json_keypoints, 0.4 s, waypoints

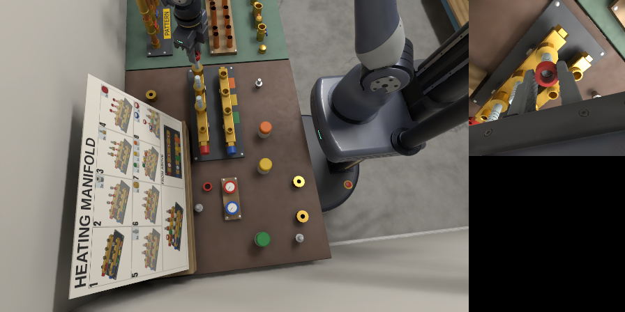R 543 -167 171, -1 0 -100, -51 -86 0, 27. Base. Camera 507 369 801, -6 -31 -95, -99 12 3
{"arm": {"points": [543.7, -167.6, 291.2, 555.0, -147.1, 171.2, 531.2, -187.4, 171.2]}, "base": [0.0, 0.0, 0.000]}

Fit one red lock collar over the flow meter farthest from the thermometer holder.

{"arm": {"points": [543.8, -167.5, 252.4, 554.3, -148.6, 132.5, 532.5, -185.6, 132.4]}, "base": [-0.2, 0.0, 0.000]}
